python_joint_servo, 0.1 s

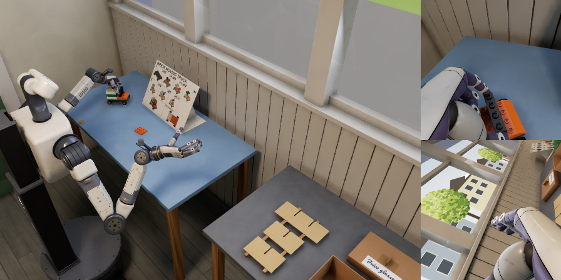R joints 1 27 22 137 -27 -52 141, 480 -470 367, 93 -1 36, -2 -100 1, 96, tips 15 -12 123, 21 106 124, 4 106 125, -13 107 122, -28 104 102. L joints 30 37 2 86 30 -74 46, 658 457 87, 31 -35 -89, -74 -67 0, 37, tips 15 -12 125, 15 -84 125, 6 -45 63, -10 -43 56, -22 -42 51. Torso joints 581. Base. Camera -289 -1476 1410, 51 57 -65, 74 -67 -2
right.servo_j([0.018, 0.479, 0.379, 2.390, -0.465, -0.909, 2.455])
right.gripper.move(0.096)
right.move_thumb(0.015, -0.012, 0.123)
right.move_index(0.021, 0.106, 0.124)
right.move_middle(0.004, 0.106, 0.125)
right.move_ring(-0.013, 0.107, 0.122)
right.move_little(-0.028, 0.104, 0.102)
left.servo_j([0.529, 0.638, 0.042, 1.499, 0.524, -1.288, 0.808])
left.gripper.move(0.037)
left.move_thumb(0.015, -0.012, 0.125)
left.move_index(0.015, -0.084, 0.125)
left.move_middle(0.006, -0.045, 0.063)
left.move_ring(-0.010, -0.043, 0.056)
left.move_little(-0.022, -0.042, 0.051)
torso.move(0.581)
base.move(0.000, 0.000, 0.000)

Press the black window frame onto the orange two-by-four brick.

right.servo_j([0.019, 0.478, 0.376, 2.389, -0.466, -0.910, 2.454])
left.servo_j([0.529, 0.637, 0.042, 1.495, 0.523, -1.284, 0.806])
left.gripper.move(0.048)
left.move_thumb(0.015, 0.001, 0.126)
left.move_index(0.015, -0.098, 0.126)
left.move_middle(0.006, -0.045, 0.070)
left.move_ring(-0.010, -0.041, 0.061)
left.move_little(-0.022, -0.041, 0.054)
